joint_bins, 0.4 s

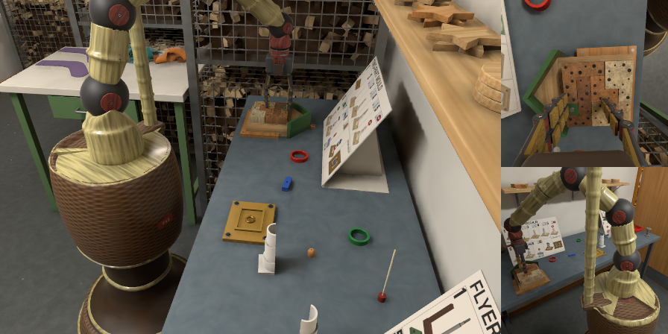R joints -67 17 28 86 0 49 131, 260 553 88, 0 0 -100, -89 -45 0, 63. Torso joints 131. Base. Camera 947 -588 701, -48 68 -56, 82 58 -1

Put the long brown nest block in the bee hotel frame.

128 124 124 128 128 136 128 125 128 128 128 128
